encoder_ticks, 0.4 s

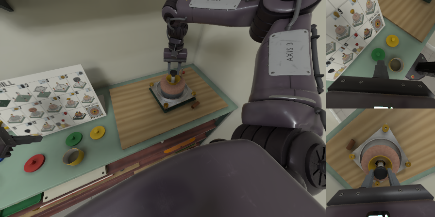R joints 125 40 -129 78 -81 28 152, 555 -324 1059, 0 0 -100, 52 86 0, 38. L joints 128 83 -126 105 -65 22 -123, 482 341 1016, 25 -43 -87, -87 -50 0, 0. Torso joints 737. Base. Head -27 54. Camera 119 -33 1438, 51 -27 -82, -46 -89 0
3471,2506,578,2940,1124,2371,3781,38,3507,2988,614,3246,1304,2303,651,0,737,0,0,2048,1738,2668

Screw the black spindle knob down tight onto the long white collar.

3464,2515,594,2940,1117,2362,3857,50,3508,2990,614,3247,1303,2302,651,0,737,0,0,2048,1738,2668
